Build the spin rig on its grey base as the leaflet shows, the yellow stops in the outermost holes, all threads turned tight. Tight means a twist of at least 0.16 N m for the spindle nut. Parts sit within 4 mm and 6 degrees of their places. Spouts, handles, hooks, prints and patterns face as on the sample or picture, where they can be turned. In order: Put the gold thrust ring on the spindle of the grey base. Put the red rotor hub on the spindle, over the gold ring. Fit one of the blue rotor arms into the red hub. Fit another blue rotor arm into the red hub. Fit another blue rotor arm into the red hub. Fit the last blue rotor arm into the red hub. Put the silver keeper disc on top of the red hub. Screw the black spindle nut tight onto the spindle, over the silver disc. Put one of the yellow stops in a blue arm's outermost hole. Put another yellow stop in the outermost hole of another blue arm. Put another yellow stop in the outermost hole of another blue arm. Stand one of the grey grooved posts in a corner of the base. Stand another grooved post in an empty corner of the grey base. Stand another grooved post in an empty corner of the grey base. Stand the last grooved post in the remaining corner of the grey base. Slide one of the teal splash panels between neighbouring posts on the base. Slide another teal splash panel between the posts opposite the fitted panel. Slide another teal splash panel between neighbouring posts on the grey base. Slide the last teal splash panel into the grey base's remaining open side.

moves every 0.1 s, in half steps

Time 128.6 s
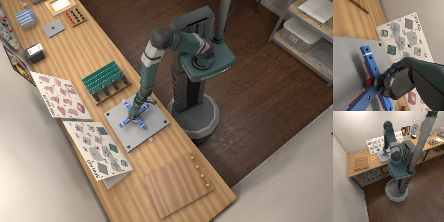C565 R427798385474595519440500420028t515525624i524570625m506566625e486666418

R494498502477542477500t502516496i499492498m500492497
R493498504470550475500t503517496i499492498m500491497
R493498506468556475500t504519495i499493498m500490497
R494500508465560478500t504521494i499495499m499488496
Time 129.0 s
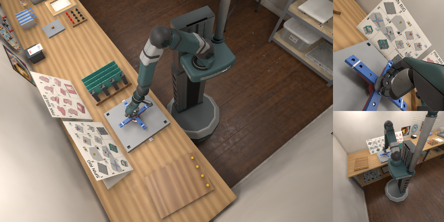C565 R427798385497600504416500446025t513526624i523565624m507567625e485666420

R496500507462560483500t505522494i499494499
R498500509461556488500
R499502511461554492500t508522493
R499502511461548494500
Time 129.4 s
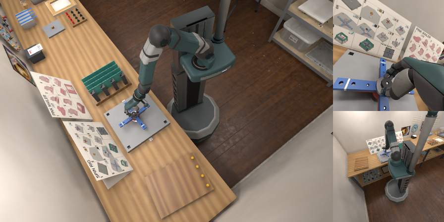C565 R427797385503597475401499486024t510527624i524564625m506568625e484666421

R501502510464542497500
R500504508471532500500t510522494m499485495
R500504508479522499500
R500502506487514499500t512522494m499487496
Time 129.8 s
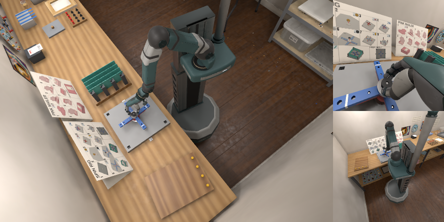C565 R427797385495589454400500509025t510527624i524565625m507569626e482668421

Ri498493497m499485494
hold
Rt513522493
R498502501500500500500
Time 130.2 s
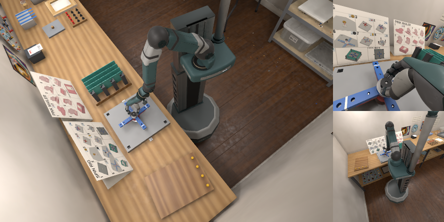C565 R427797386494588452401500512025t511526624i523566624m507568625e482669422

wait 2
Rt506511497i499496499m499493498
Rt499500500i500499500m500499500
Rt500498500i500502500m500502500
R499502498502498499500t501496500i500504500m500504500
R499502498512490499500t502492500i500509500m500509500
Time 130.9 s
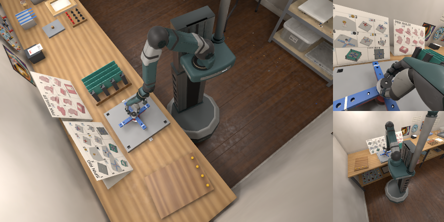C565 R427797386494588453401500512031t511523624i523568625m507569624e482669421

R498502499524478498500t503492500m500510500
R497500495537462500500t502496500m500510501
R498498492544448503500t502499500m500505501
R501496489550438509500i501501501m500499501
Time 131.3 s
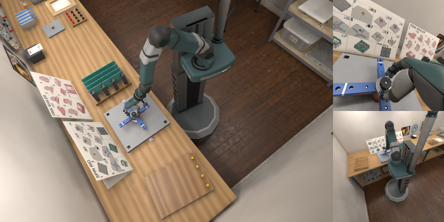C565 R426798386503597476401499485046t514517624i523576625m507580625e484667422

R502498491550430516500m500497500
R504500491547426522500
R506500492545426527500
R509502494540432533500
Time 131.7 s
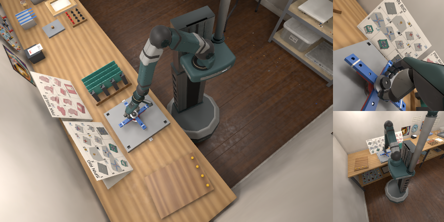C565 R427798386490599511424499436045t515517624i524577626m507577625e485666419

R511502495532440533500t500505500i500494499m500495500
R507502496520464521500i500494499
Ri500495500m500495500
Rt500503500i500496500m500495500
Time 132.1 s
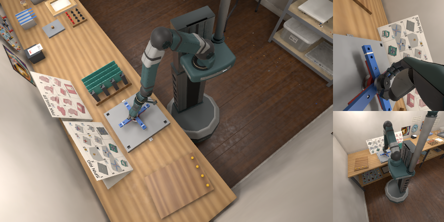C565 R427798385469593521445500417035t515521624i524571625m507572625e486666418

R500500500500500500500t500503500i500496500m500495500
Rt500503500i500496500m500495500
Rt500504500i500501500m500495500
Rt501500500i499500500m499500500
Rt501508498i499496499m500497498
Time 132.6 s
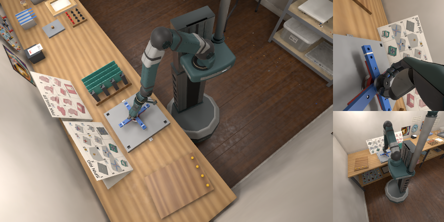C565 R427798385469593521445500417030t515524624i524569625m507567626e486666418

Rt501517496i499491498m499492497
R501500502499502498500t502522494i499488497m500489496
R499500502494512491500
R497500503488524485500t501514497i499490498m500492498
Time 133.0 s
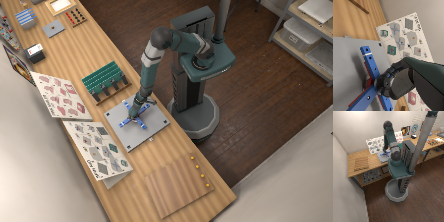C565 R427798385474595519440500420027t514526624i524569625m507567625e486666418

R495498503480536479500t502516496i498489498m499491497
R493498504474546474500t504519495i498489497m499489496
R493500506470554475500t506522494i498489497m499488496
R494498508467558476500i499492498
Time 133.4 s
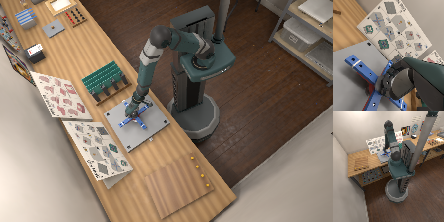C565 R427798385497600505416500446024t509526624i524565625m506566625e485666420

R496498507462560481500t509522494
R496498507461560486500t512521494m500489496
R498500509460556490500
R500500508461552494500t517521494m499488495
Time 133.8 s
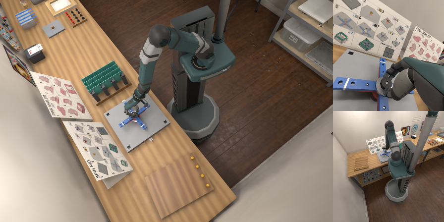C565 R427798386503597475401499486022t503528622i524564625m507567625e484666421

R500500508462546496500t520520495
R500502506466538499500t523519495i498492497m499486494
R500502506473528501500
R500502508482518501500m499486495
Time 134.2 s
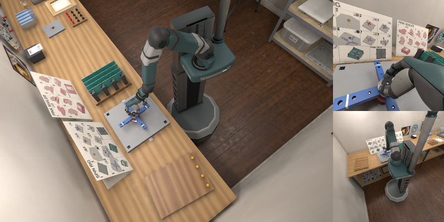C565 R426797385495589454400500509020t522530623i524563624m507568625e482668421

R500502508492510500500t505518494m498485495
Rt497515495m498485495
R501502510
Rt495517495i499493498m499483494
R503502510499502498500t496513496i499495499m500488496
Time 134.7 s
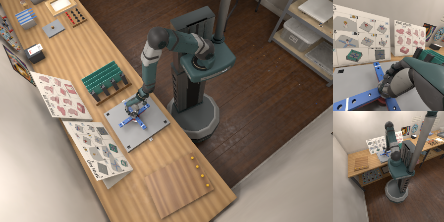C565 R426797385494588452401499512019t523530623i523561624m506566625e482669421

R503504510t499505499i500499500m500496499
Rt501500500i500502500m500502500
Rt500498500i500504500m499504500
R504500507t499496500i500505500m499506500
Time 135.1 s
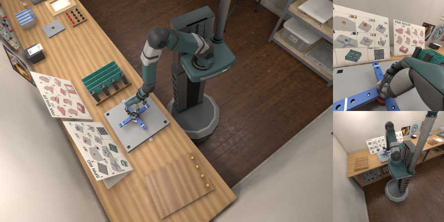C565 R426797386494588452401500512025t526527624i524565625m506569624e481669421

R503488503t494489500i500512500m500511500
R500476500t490488500i500514500m500512500
R500466500t492492500i500509500m501505500
R502464499i500502501m500500501
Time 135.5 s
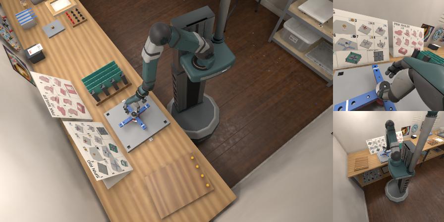C565 R426792386494588452401500513048t516516624i524578625m506579625e484665423

R500476500t499500501
Rm500498500
Rt500501500
hold
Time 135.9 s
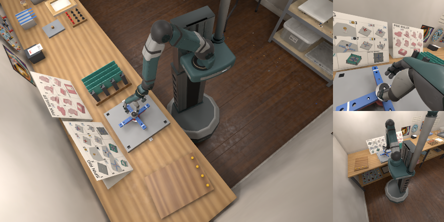C565 R426790386494588452401500512046t516516625i524577626m506577625e486663424

R502500499502498501500t499501500i500499500
R501500498514484507500m500499500
R498498494530466513500
R500500492546448519500
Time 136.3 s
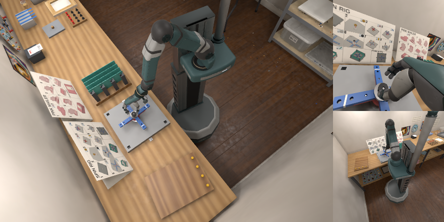C565 R426790386495594466400493494044t515517625i524576626m506576625e487662424

R502502491556434522500
R504504491563424526500
R506506490566420528500
R506510492559424526500
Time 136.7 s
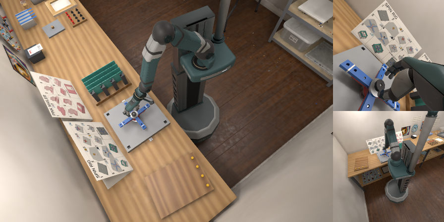C565 R427791386483598506423491437044t515517625i524576626m506576625e488662422

R504512493549434522500t500501500i500499500
R505520497533456516500m500499500
R503524497517476508500
R502524499507490502500
